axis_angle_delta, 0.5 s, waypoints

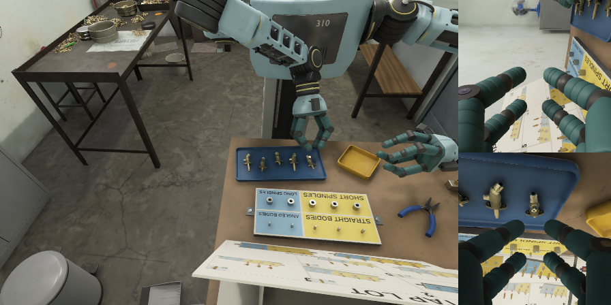R 352 26 68, 61 15 -78, -23 97 0, 17, tips 19 -17 131, 19 17 131, -19 17 131, -19 -17 131. L 442 173 130, 13 -99 0, 0 0 -100, 15, tips 19 16 131, 19 -16 131, -19 -16 131, -19 16 131. Base. Camera 845 -124 567, -67 -11 -74, -10 99 -6

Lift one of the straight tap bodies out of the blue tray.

right position: 1.6 0.3 -3.3; rotation: 0.37 0.40 0.84 1.0; gripper: 1.8; thumb: 0.0 0.0 0.0; index: 0.0 0.0 0.0; middle: 0.0 0.0 0.0; ring: 0.0 0.0 0.0
left position: 0.0 -0.1 0.0; gripper: 1.5; thumb: 0.0 -0.1 0.0; index: 0.0 0.0 0.0; middle: 0.0 0.0 0.0; ring: 0.0 0.0 0.0
base: 0.0 0.0 0.0
